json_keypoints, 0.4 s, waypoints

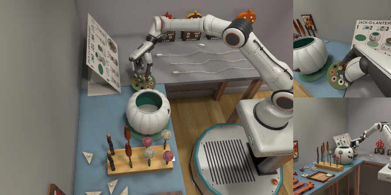R 678 -273 109, -11 59 -80, 98 20 0, 3, tips 21 48 176, 23 83 178, 9 62 92, -14 58 82, -31 59 74. Base. Camera 763 539 1057, -8 -58 -81, -100 9 3
{"arm": {"points": [692.0, -343.5, 204.8, 666.9, -274.9, 108.9, 689.6, -270.4, 108.9], "thumb": [21.1, 48.1, 176.3], "index": [22.8, 83.2, 178.0], "middle": [9.2, 62.0, 91.9], "ring": [-14.0, 58.4, 81.6], "little": [-30.6, 58.5, 73.6]}, "base": [0.0, 0.0, 0.000]}

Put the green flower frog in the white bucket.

{"arm": {"points": [692.7, -343.3, 217.4, 668.7, -274.2, 121.7, 688.4, -270.2, 121.7], "thumb": [23.3, 66.5, 170.7], "index": [25.3, 66.1, 172.2], "middle": [9.2, 63.0, 88.9], "ring": [-14.0, 60.4, 79.6], "little": [-30.6, 59.5, 72.6]}}
